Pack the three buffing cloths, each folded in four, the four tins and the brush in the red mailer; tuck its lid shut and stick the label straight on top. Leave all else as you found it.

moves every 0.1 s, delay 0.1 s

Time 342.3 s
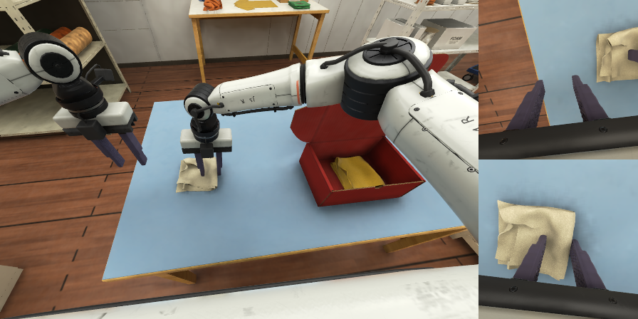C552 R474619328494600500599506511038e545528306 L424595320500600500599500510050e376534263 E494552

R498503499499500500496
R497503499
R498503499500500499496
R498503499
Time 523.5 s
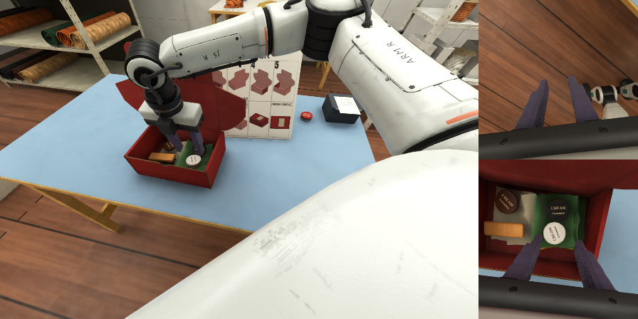C552 R463593333503599516598501478057e537514329 L360582251500600500583500555036e374524177 E468552

R537491494499504499500e532491502
R542497494499504499500e538495502
R546500495499504499500e543499501
R549501496499503500500e547501498
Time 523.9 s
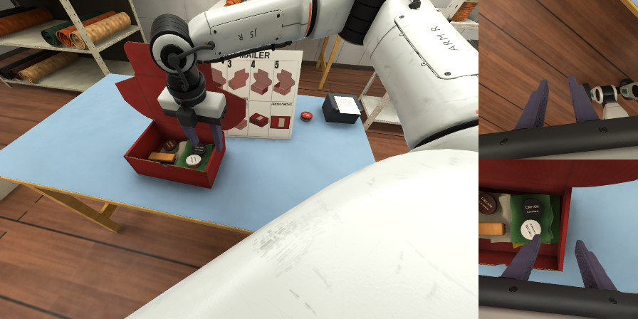C552 R480589331504599515596500473060e554512330 L360582251500600500583500555036e374524177 E468552

R550501497499504500500e550502495
R551501498499504499503
R548500500499504499500
R546501502498504500500
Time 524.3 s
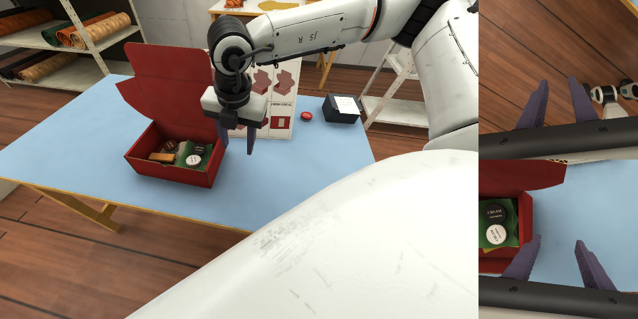C552 R502589330504599514595501467060e576514327 L360582251500600500583500555036e374524177 E468552

R546502505498504501500
R547503508499503502500
R548504510499503502500
R548505513499504502500
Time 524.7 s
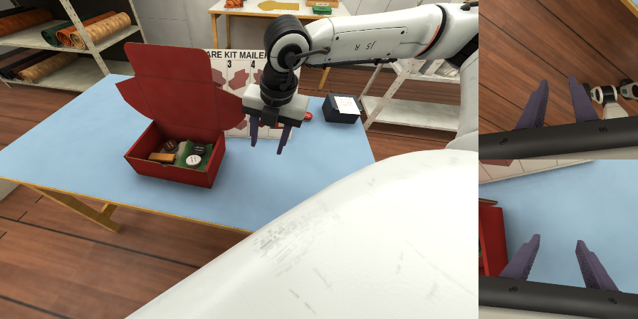C552 R523590332501599512593503462063e599522316 L360582250500600500583500555036e374524177 E468552

R547505516499504503500
R546506518499503503500
R544506520499503503500
R541506523499504502503
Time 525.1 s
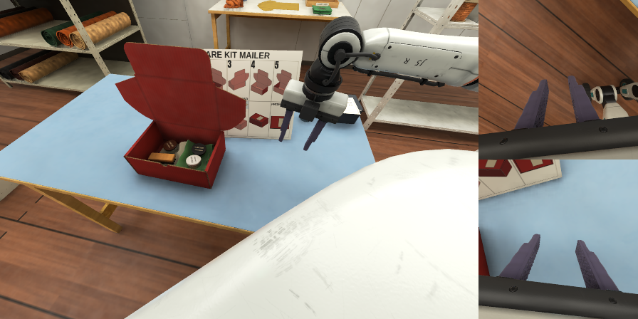C552 R543593339497599510590507458063e615532301 L360582250500600500583500555036e374524177 E468552

R537506525499503502500
R533506526500503502500
R529505529500503501500
R526504532499503501500
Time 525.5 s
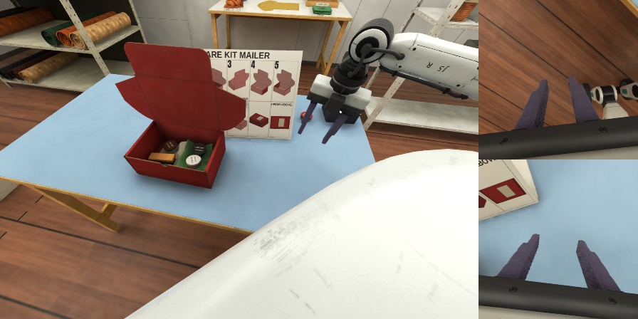C552 R559595350493599509588510453066e619535295 L360582251500600500583500555036e374524177 E468552

R524505538499503501500
R523505542499503501500
R522504545499502501500
R520505545499502500500
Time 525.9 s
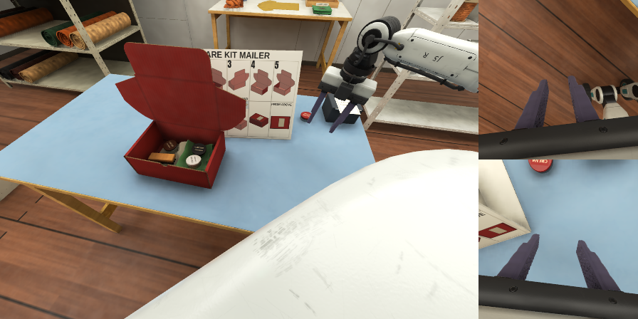C552 R569597367491599506586511449066e615532301 L360582250500600500583500555036e374524177 E468552

R515506541e480489524 Le501500500
R509507537500501500500
R504508535
R500513531500500499500
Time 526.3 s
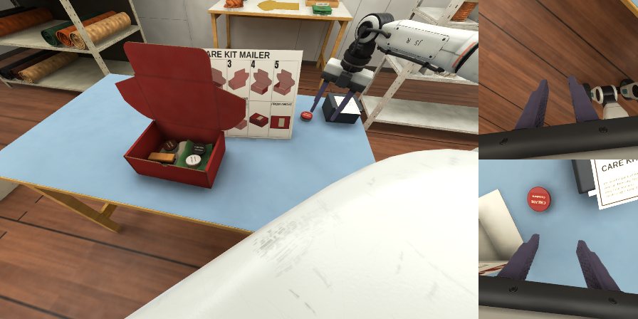C552 R575600385490599504585511448066e605528312 L360582250500600500583500555036e374524177 E468552

R496515529
R494515526500500499500
R495513519
R496509513500500499500
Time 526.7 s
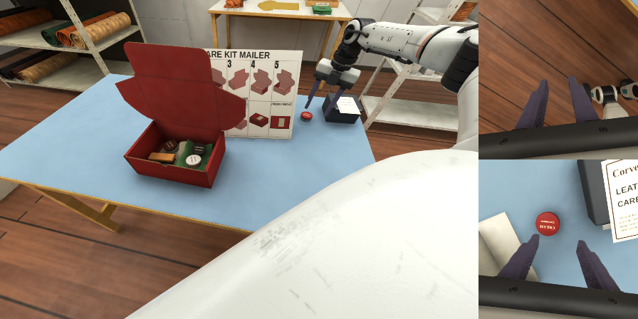C552 R574606397491600503585509448066e592528322 L360582250500600500583500555036e374524177 E468552

R497504507
hold
hold
hold
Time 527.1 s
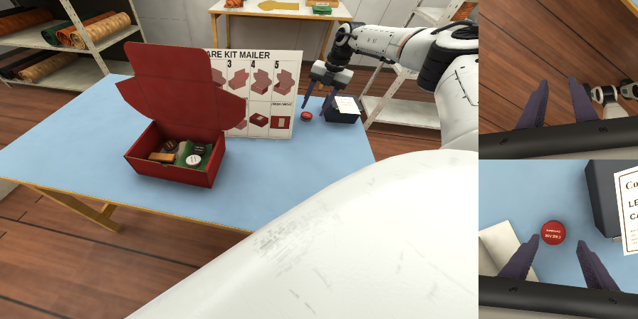C552 R573608399492600503585509448066e589529323 L360582251500600500583500555036e374524177 E468552

R500504501
R499508503501500499500
R498511504
R497513503500500498500
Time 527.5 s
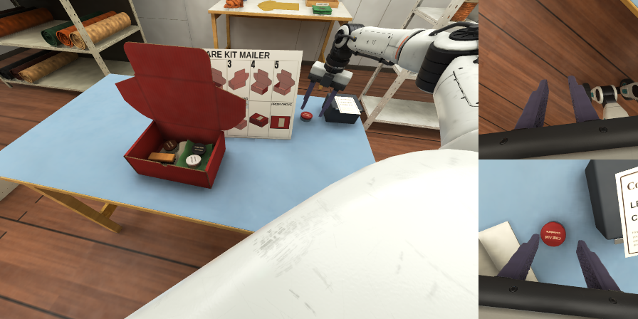C552 R572610400493600504585508448066e588530324 L360582250500600500583500555036e374524177 E468552

R496514504
R497513504500500498500
R498511503501500499500
R499509503501500499500
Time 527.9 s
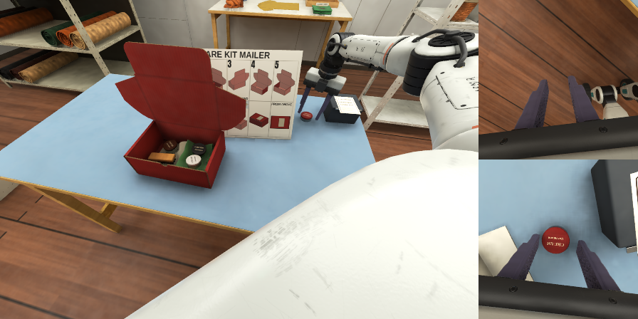C552 R571616401495600504585506448066e584533326 L360582250500600500583500555036e374524177 E468552

R499506501
hold
hold
R500499501500500500490
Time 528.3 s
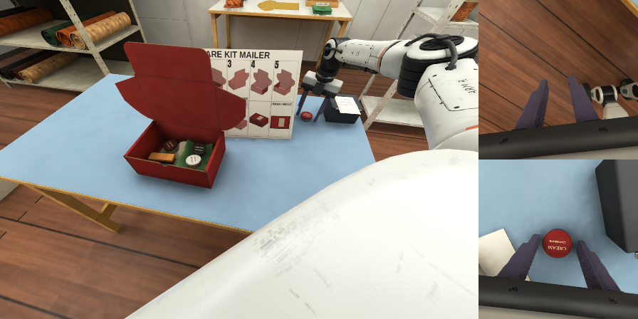C552 R571618402496600504585506448066e584533326 L360582250500600500583500555036e374524177 E468552

hold
R500500500
hold
hold
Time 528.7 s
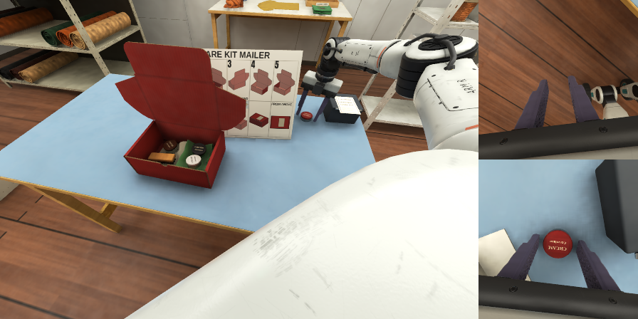C552 R571618402496600504585506448056e583534326 L360582250500600500583500555036e374524177 E468552

hold
R500500500500500500488
hold
hold
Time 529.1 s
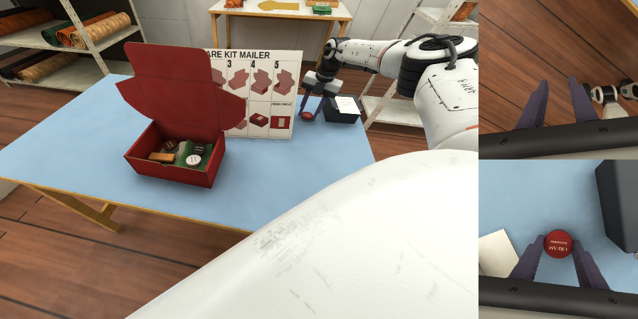C552 R571618402496600504585506448049e583534326 L360582250500600500583500555036e374524177 E468552

hold
R500500500500500500490
hold
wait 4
R503482495501500502500
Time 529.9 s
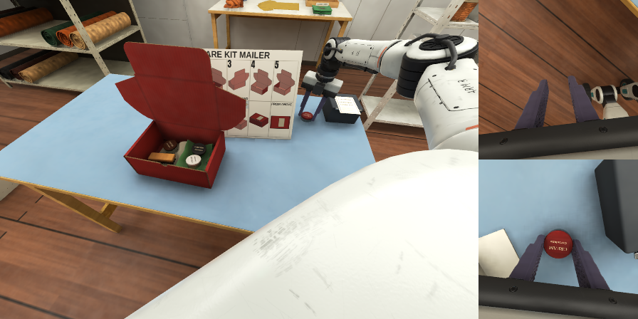C552 R571618402496600504585506448048e583534326 L360582250500600500583500555036e374524177 E468552

R507464488501500503500
R509461478500500503500
R508469470500500503500
R506477462
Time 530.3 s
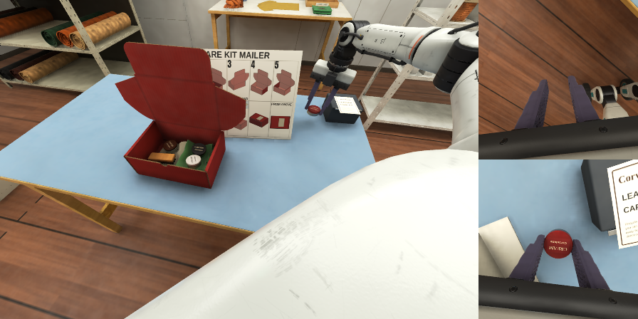C552 R574603393492599506585510448048e599528317 L360582250500600500583500555036e374524177 E468552

R502482457
R495487456
R488491456499499500500
R483494456
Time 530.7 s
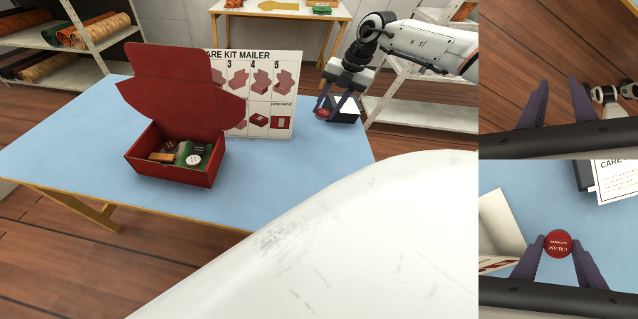C552 R573597375491599507585511449048e613531303 L360582250500600500583500555036e374524177 E468552

R480494456500498499500
R478495458501497499500
R476496461501497499500
R475496464500497499500
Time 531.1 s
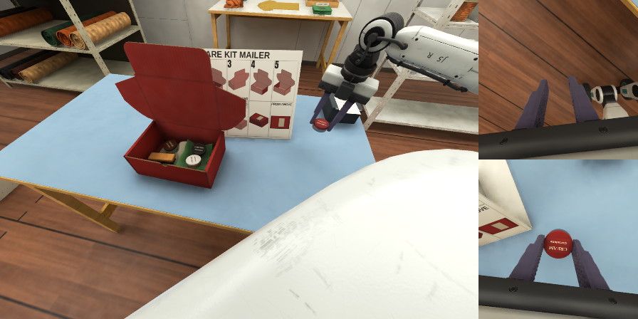C552 R563594357493599510587511452048e619535295 L360582251500600500583500555036e374524177 E468552

R474496468500497499500
R470495470499497498500
R466495472499497497500
R462495473500497497500
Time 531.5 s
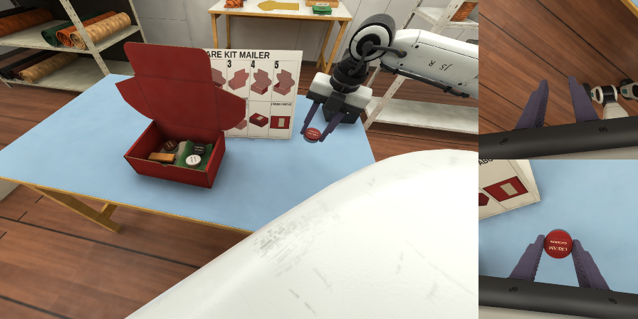C552 R550592343496599510589508456048e617533298 L360582250500600500583500555036e374524177 E468552

R459494475501497497500
R456494477500497497500e471477532
R453495480500497497500
R453494484500497497500
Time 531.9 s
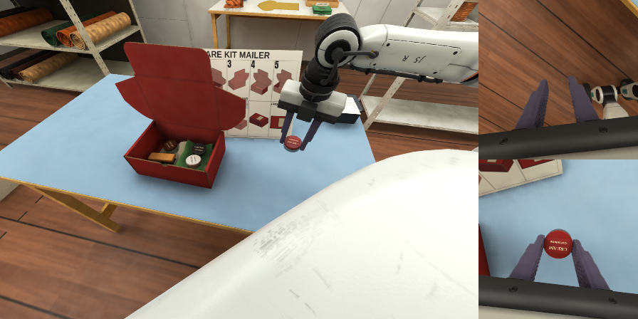C552 R531590333501599511591504459048e605524312 L360582250500600500583500555036e374524177 E468552

R453496486499496498500
R453496492500496498500
R453497497500496499500e451480522
R455499502500496500500
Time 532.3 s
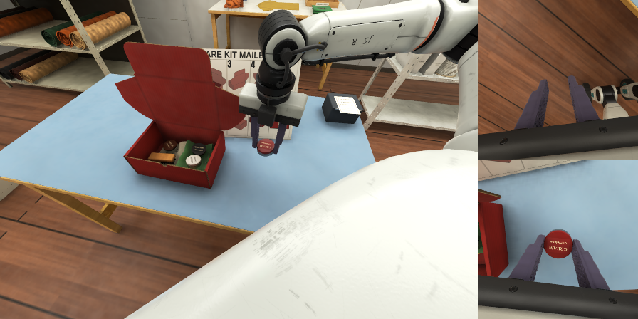C552 R511588329505599511594500465048e583514324 L360582250500600500583500555036e374524177 E468552

R456499506500496500500
R454500509500496500500
R451500511501496501500
R449501511501496501500
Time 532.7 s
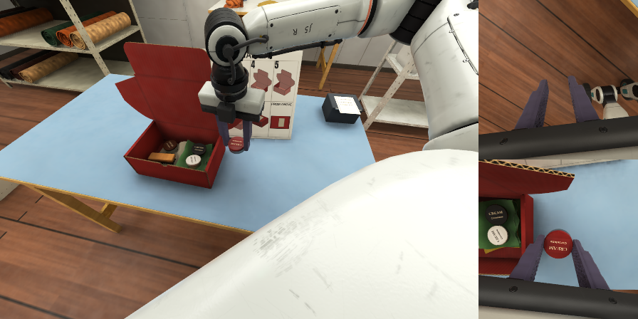C552 R491588332505599511595499470048e562511329 L360582250500600500583500555036e374524177 E468552

R449501511500495501500
R451501511500495501500e455500499
R454501511501496501500
R461502510501497501500
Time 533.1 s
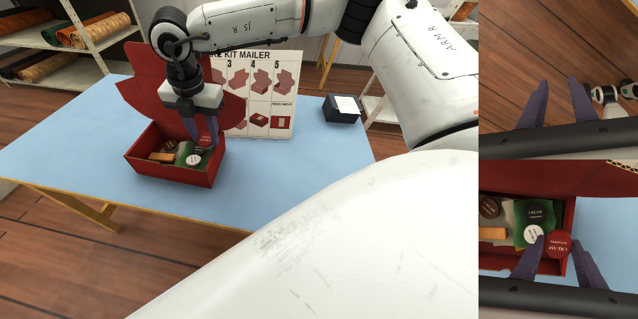C552 R469588337504599511597499476048e541512329 L360582250500600500583500555036e374524177 E468552

R467503509501498501500
R474506510
R478510512501499501500
R481515515
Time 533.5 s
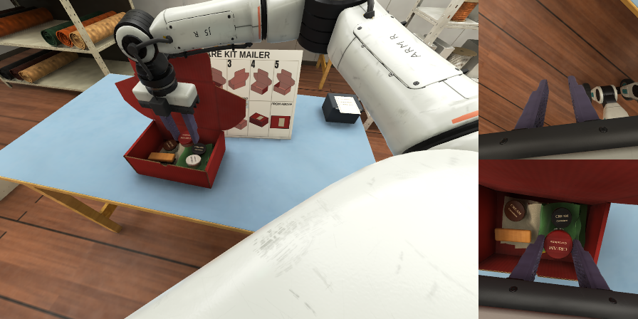C552 R457591341503599512598499478048e529515327 L360582251500600500583500555036e374524177 E468552

R482518517500499501500
R485519517
R488519516501499500500
R492515513
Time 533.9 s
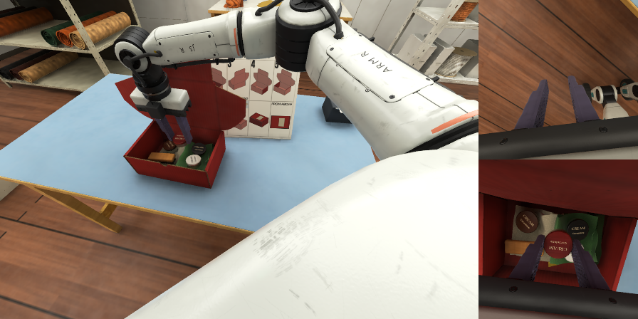C552 R450600348503599511598499480048e521522326 L360582250500600500583500555036e374524177 E468552

R495510509
hold
R500501501
hold
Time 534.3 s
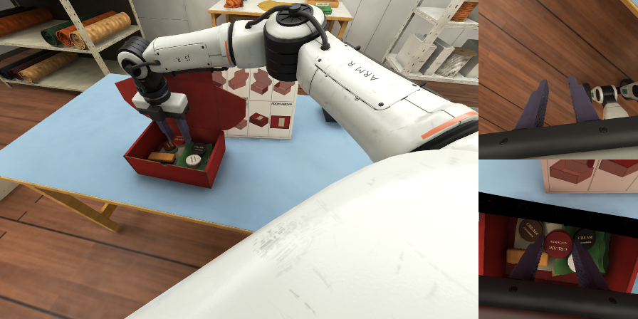C552 R448602350503599512598500480048e519524325 L360582250500600500583500555036e374524177 E468552

R500500500
hold
R500504500
R501507502
R501510503
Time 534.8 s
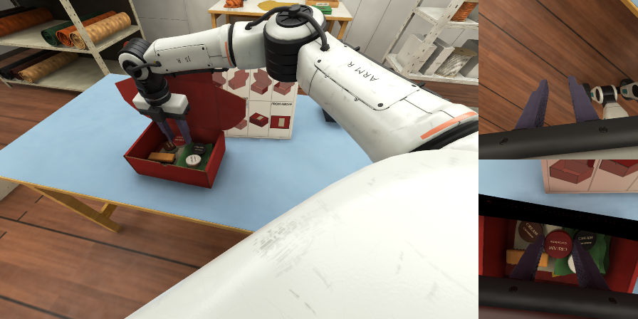C552 R449604350503599512598500480048e519525325 L360582250500600500583500555036e374524177 E468552

R501511503
R501510502
R502508502500500500510
R501505502500500500504
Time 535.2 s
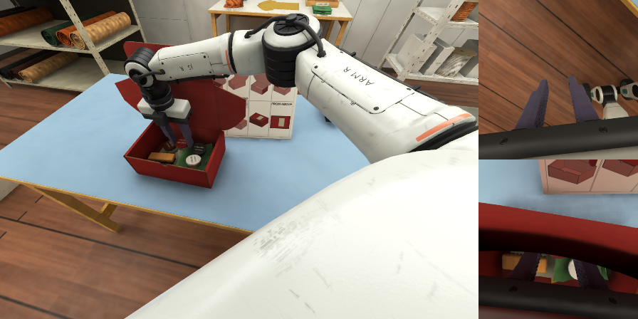C552 R449608352503599512598500480048e519527325 L360582250500600500583500555036e374524177 E468552

R500502501500500500509
hold
hold
hold
